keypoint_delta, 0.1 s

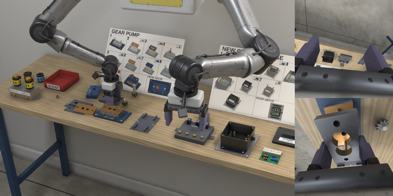R -205 1115 1895, 0 100 -1, 45 1 89, 56. L 80 792 1194, 0 100 0, -94 0 34, 94. Base. Camera 1206, -2 51 86, 100 4 0

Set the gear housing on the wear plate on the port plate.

R500504500505500509496500491 L500500500 B500500500
